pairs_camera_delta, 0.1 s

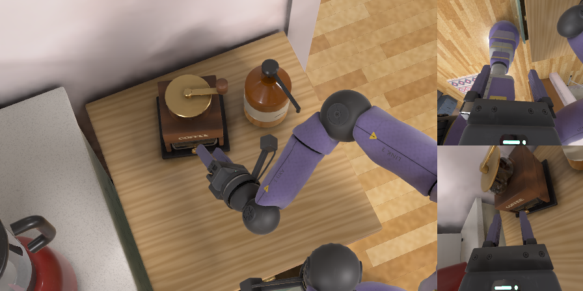R -15 14 1251, -49 -59 65, 72 15 68, 32. L 141 210 971, 2 34 94, 2 -94 34, 68. Camera 1301, -2 -34 -94

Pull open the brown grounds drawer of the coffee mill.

R: position x=-5 y=+16 z=+38 rotation rx=-2.1 ry=-0.5 rz=-1.4 | L: position x=+0 y=+0 z=+0 rotation rx=+0.0 ry=+0.0 rz=+0.0
